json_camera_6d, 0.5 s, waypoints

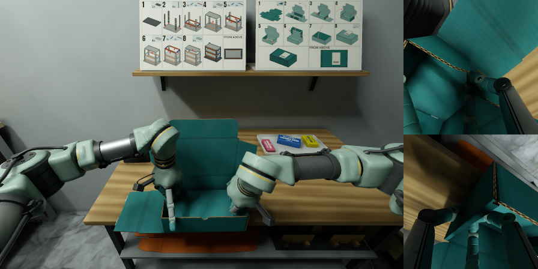R 116 213 556, -2 57 82, -100 1 -2, 12, tips 0 -21 146, 5 10 140, -5 9 141. L -103 207 569, 0 85 53, -95 -15 25, 73, tips 0 6 145, 101 -59 122, -7 -6 147. Base. Head 0 31. Camera 520, 0 -86 -52
{"right": {"position": [0.116, 0.213, 0.556], "rotation": [0.020, 0.821, -0.571, -1.000, 0.007, -0.024], "gripper": 0.012, "thumb": [0.000, -0.021, 0.146], "index": [0.005, 0.010, 0.140], "middle": [-0.005, 0.009, 0.141]}, "left": {"position": [-0.103, 0.207, 0.569], "rotation": [-0.297, 0.505, -0.811, -0.955, -0.153, 0.254], "gripper": 0.073, "thumb": [0.000, 0.006, 0.145], "index": [0.101, -0.059, 0.122], "middle": [-0.007, -0.006, 0.147]}, "base": [0.000, 0.000, 0.000], "head": [-0.002, 0.540]}

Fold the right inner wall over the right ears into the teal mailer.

{"right": {"position": [0.120, 0.210, 0.554], "rotation": [0.014, 0.819, -0.573, -1.000, 0.005, -0.018], "gripper": 0.000, "thumb": [0.000, 0.004, 0.132], "index": [-0.011, -0.006, 0.126], "middle": [0.012, -0.006, 0.127]}, "left": {"position": [-0.103, 0.209, 0.571], "rotation": [-0.295, 0.511, -0.807, -0.955, -0.155, 0.251], "gripper": 0.057, "thumb": [0.000, 0.000, 0.142], "index": [0.099, -0.057, 0.125], "middle": [0.000, 0.001, 0.143]}, "base": [0.000, 0.000, 0.000], "head": [0.001, 0.543]}
